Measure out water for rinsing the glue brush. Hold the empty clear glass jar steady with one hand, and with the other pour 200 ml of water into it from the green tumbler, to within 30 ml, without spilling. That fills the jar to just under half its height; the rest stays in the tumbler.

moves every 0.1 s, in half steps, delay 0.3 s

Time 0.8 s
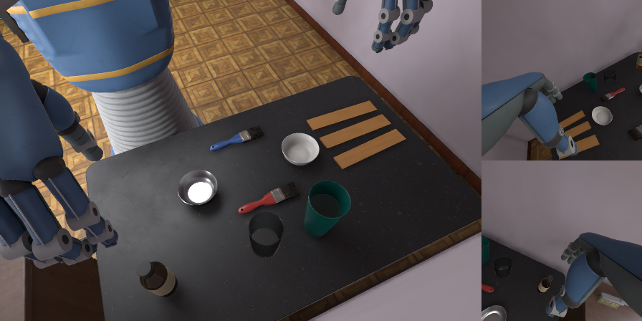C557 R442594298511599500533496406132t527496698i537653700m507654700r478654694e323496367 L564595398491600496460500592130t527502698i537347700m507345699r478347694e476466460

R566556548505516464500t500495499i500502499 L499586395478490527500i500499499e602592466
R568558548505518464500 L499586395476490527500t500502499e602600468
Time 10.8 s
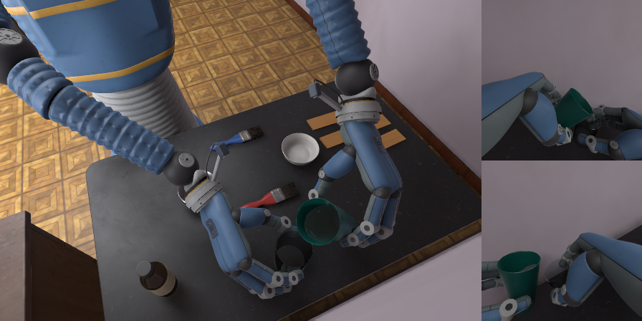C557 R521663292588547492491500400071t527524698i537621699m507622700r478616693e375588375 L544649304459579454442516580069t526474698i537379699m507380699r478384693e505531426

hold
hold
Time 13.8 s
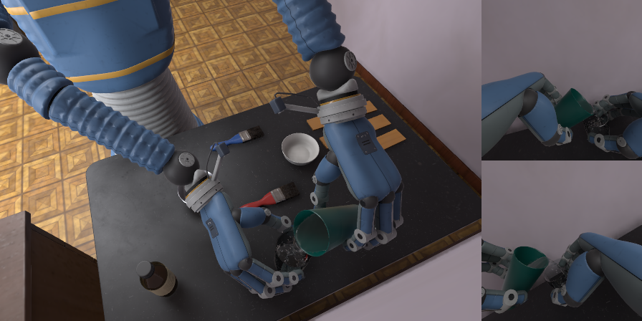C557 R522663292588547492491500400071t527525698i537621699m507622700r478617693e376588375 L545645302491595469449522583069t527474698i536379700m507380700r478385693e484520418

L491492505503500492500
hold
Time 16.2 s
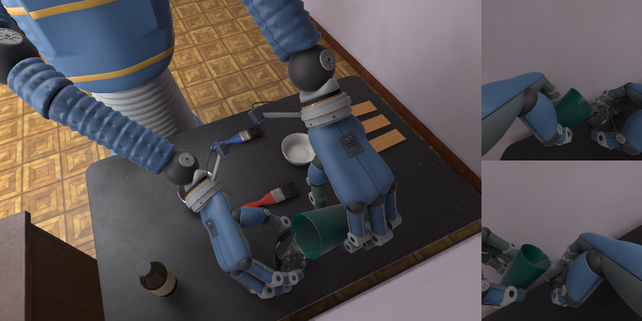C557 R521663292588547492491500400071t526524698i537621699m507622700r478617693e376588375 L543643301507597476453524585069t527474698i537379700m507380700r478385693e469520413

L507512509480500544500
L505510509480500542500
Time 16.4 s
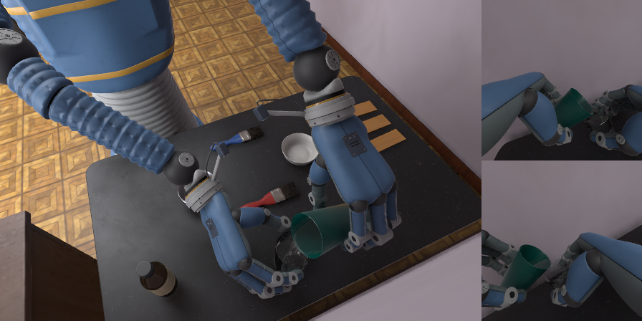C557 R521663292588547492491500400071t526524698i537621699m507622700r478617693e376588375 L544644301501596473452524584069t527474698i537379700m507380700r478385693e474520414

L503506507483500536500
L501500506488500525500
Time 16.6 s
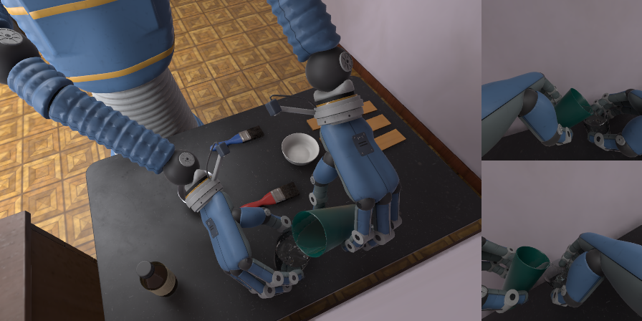C557 R522663292588547492491500400071t526524698i537621699m507622700r478617693e376588375 L544645302493595470450523584069t527474698i537379700m507380700r478385693e484521418

hold
hold
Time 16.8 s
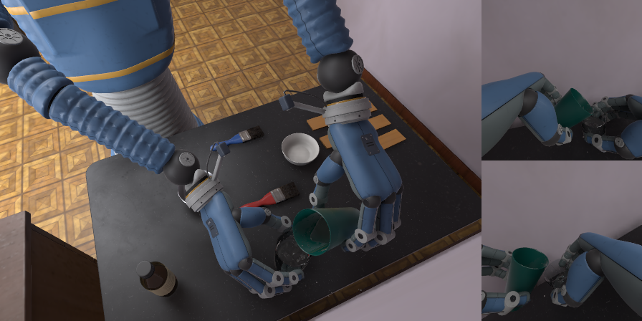C557 R522663292588547492491500400071t526524698i537621699m507622700r478617693e376588375 L544647302479591464447520582069t527474698i537379700m507380700r478385693e493524421

L495494503
hold
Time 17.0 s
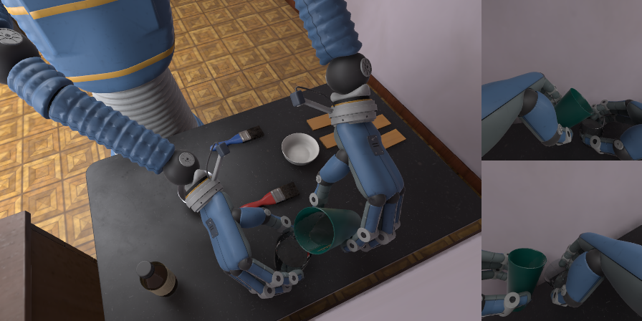C557 R521663292588547492491500400071t526524698i537621699m507622700r478617693e376588375 L544648302471587461446519582069t527474698i537379700m507380700r478385693e498526423

hold
hold
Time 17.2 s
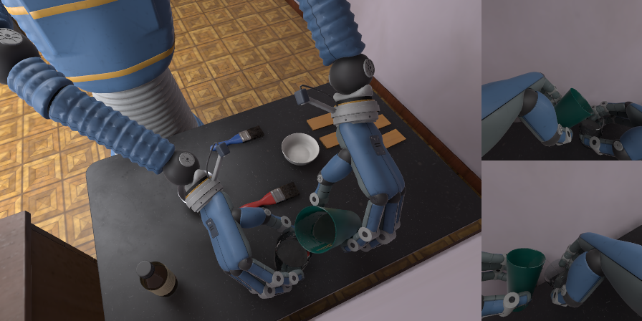C557 R522663292588547492491500400071t526524698i537621699m507622700r478617693e376588375 L544647302469586460445518582069t527474698i537379700m507380700r478385693e499527424

hold
hold
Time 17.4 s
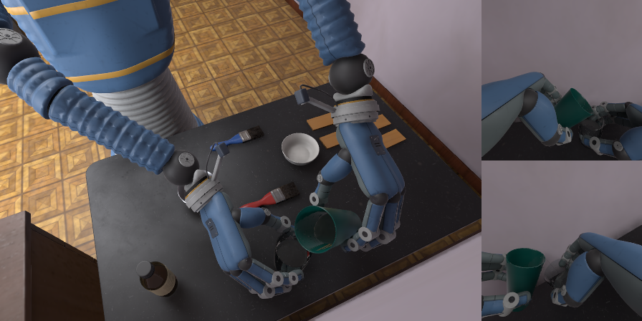C557 R521663292588547492491500400071t526524698i537621699m507622700r478617693e376588375 L544647302469586460445518581069t527474698i537379700m507380700r478385693e499527424

hold
hold
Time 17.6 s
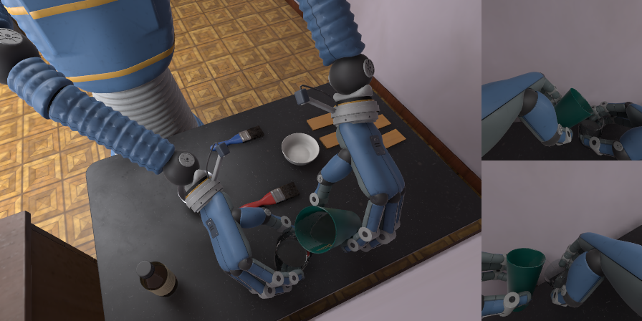C557 R522663292588547492491500400071t526524698i537621699m507622700r478617693e376588375 L544648302469586460445518581069t527474698i537379700m507380700r478385693e499527424

hold
hold
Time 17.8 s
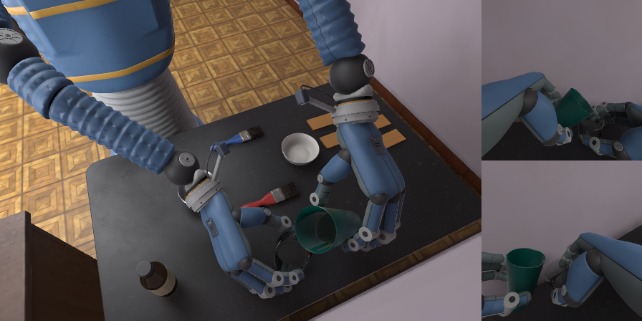C557 R522663292588547492491500400071t526524698i537621699m507622700r478617693e376588375 L544648302469586460445518581069t527474698i537379700m507380700r478385693e499527424

hold
hold
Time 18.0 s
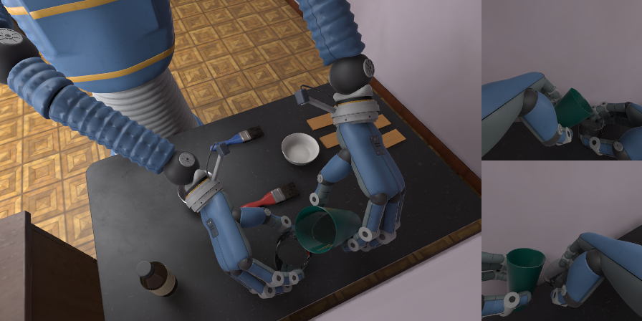C557 R522663292588547492491500400071t526524698i537621699m507622700r478617693e376588375 L544648302469586460445518581069t527474698i537379700m507380700r478385693e499527424

hold
hold
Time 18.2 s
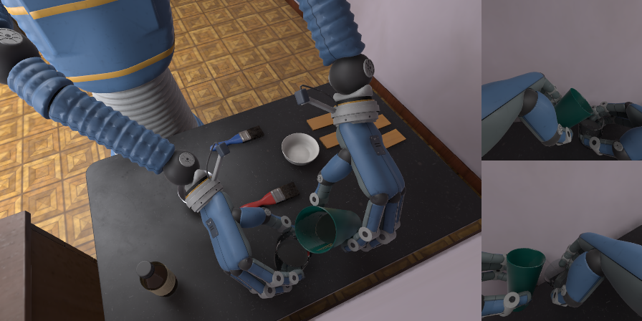C557 R522663292588547492491500400071t526524698i537621699m507622700r478617693e376588375 L544648302469586460445518581069t527474698i537379700m507380700r478385693e499527424

hold
hold
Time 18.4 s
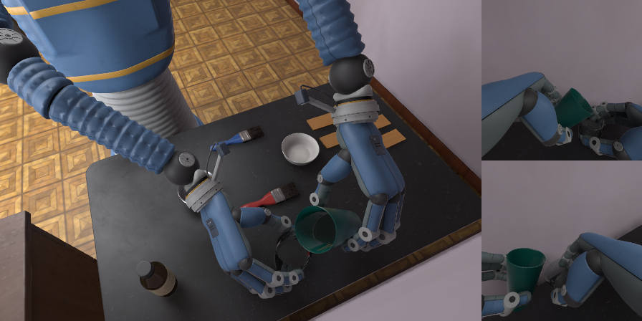C557 R522663292588547492491500400071t526524698i537621699m507622700r478617693e376588375 L544648302469586460445518581069t527474698i537379700m507380700r478385693e499527424

Rt501523497m501491498
hold
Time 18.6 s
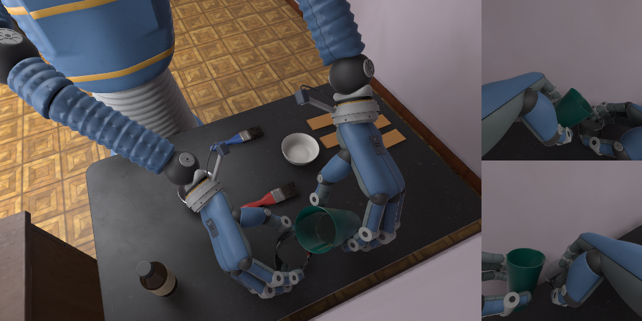C557 R522663292588547492491500400071t526524698i537621699m507622700r478617693e376588375 L544648302469586460445518581069t527474698i537379700m507380700r478385693e499527424

L495494505498500502500
L495496509495500505500
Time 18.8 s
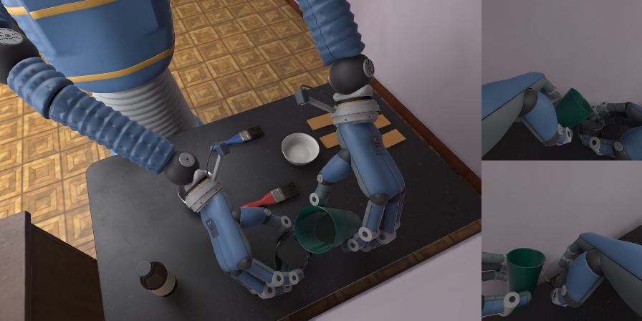C557 R522663292588547492491500400071t526524698i537621699m507622700r478617693e376588375 L544648302469586460445518581069t527474698i537379700m507380700r478385693e499527424

L496498516492498513500
L497502522489498519500
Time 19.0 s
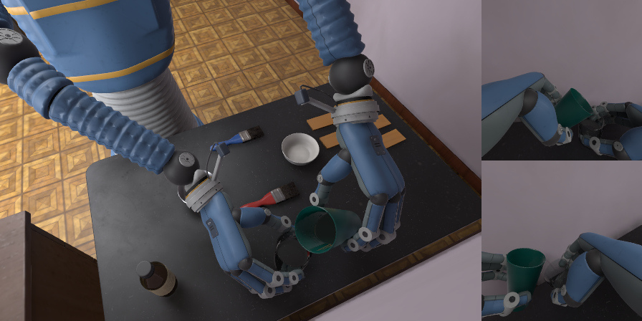C557 R522663292588547492491500400071t526524698i537621699m507622700r478617693e376588375 L544648302469586460445518581069t527474698i537379700m507380700r478385693e499527424

L498506526486498528500
L500508530483500534500
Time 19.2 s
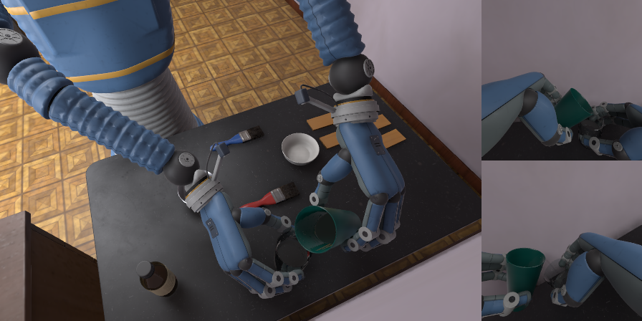C557 R522663292588547492491500400071t527524698i537621699m508622700r478617693e376588375 L544647302469586459445519581069t527474698i537379700m507380700r478385693e500527424

L499510532480500542500
L501510533478500543500
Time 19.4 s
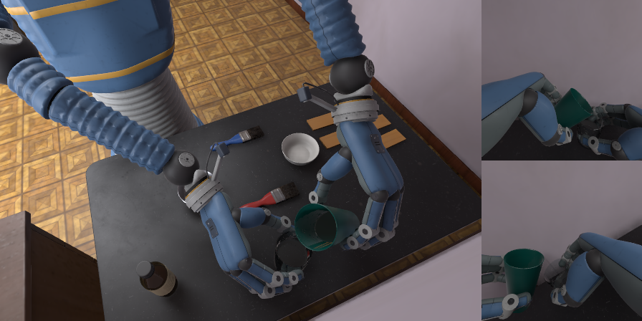C557 R521663292588547492491500400071t527524698i537621699m508622700r478617693e376588375 L544648303465583457443518580069t527474698i537379700m507380700r478385693e502528425

L501512533475498547500
L502514531475498547500
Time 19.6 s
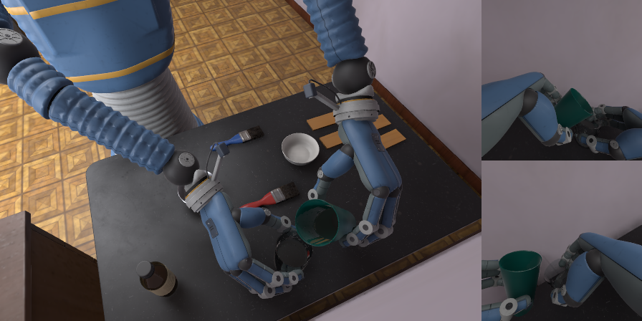C557 R521663292588547492491500400071t527524698i537621699m508622700r478617693e376588375 L543649305458578453442516579069t527474698i537379700m507380700r478385693e507530428

L502516531475498547500
L502518529477498547500
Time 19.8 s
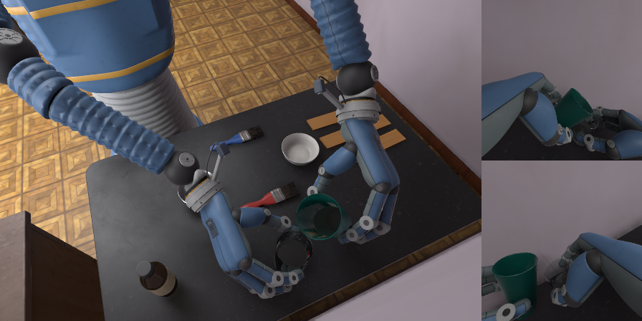C557 R522663292588547492491500400071t527524698i537621699m508622700r478617693e376588375 L543649307450570449440514579069t527474698i537379700m507380700r478385693e512535430

L502520529477498545500
L502522527479496546500
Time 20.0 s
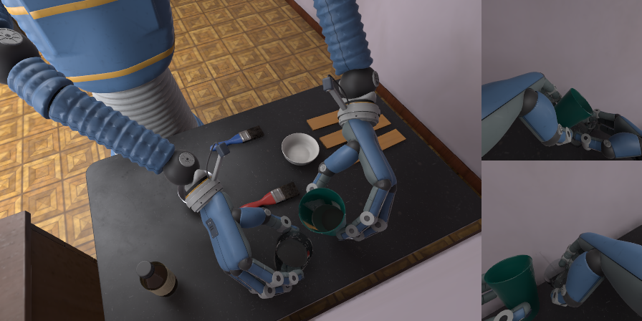C557 R521663292588547492491500400071t527524698i537621699m508622700r478617693e376588375 L543650308441559445438511578069t527474698i537379700m507380700r478385693e517541433

L502530529483496536500
L500544530
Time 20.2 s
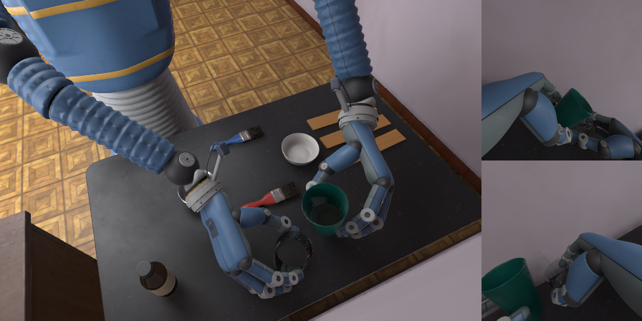C557 R521663292588547492491500400071t527524698i537621699m508622700r478617693e375588375 L543651310436551442437509577069t527474698i537379700m507380700r478385693e521549436

L498548526494496511500
L497546518
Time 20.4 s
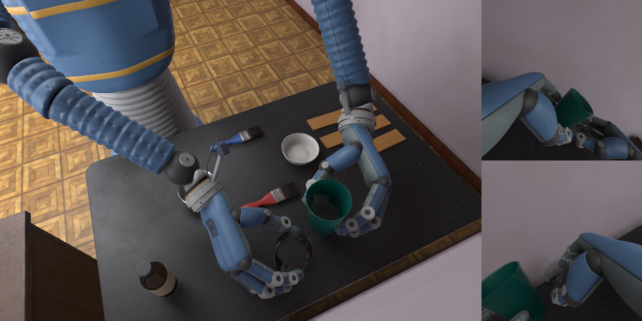C557 R521663292588547492491500400071t527524698i537621699m508622700r478617693e375588375 L543653312430536439436505576069t527474698i537379700m507380700r478385693e524557438

L496530512
L497516506
